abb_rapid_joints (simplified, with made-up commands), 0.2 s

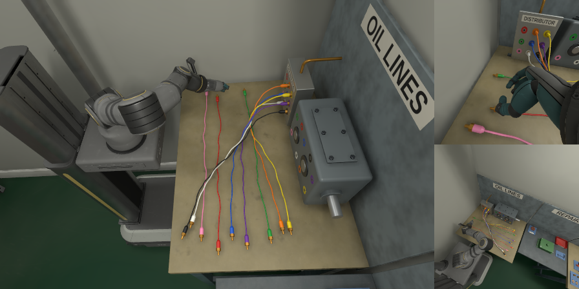R joints 48 58 81 142 48 -49 -31, 396 228 76, 7 59 -81, 98 -21 -7, 11, tips 14 23 90, 14 57 91, 6 36 62. Torso joints 570. Base. Camera 431 -516 810, -5 54 -84, 100 -1 -7
MoveAbsJ [47.6,57.9,80.9,142.4,47.6,-49.0,-30.8], v10, fine, tool0;
g_MoveTo 11.3;
Set_thumb [13.9,22.5,90.2];
Set_index [14.3,56.6,91.1];
Set_middle [5.6,36.2,61.9];
Set_torso [569.9];
Set_base [0.0,0.0,0.0];

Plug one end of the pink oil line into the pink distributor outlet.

MoveAbsJ [42.9,60.7,73.5,143.9,35.9,-47.7,-33.3], v200, fine, tool0;
g_MoveTo 10.8;
Set_thumb [13.6,22.9,90.5];
Set_index [14.1,56.7,91.0];
Set_middle [5.6,36.5,61.3];
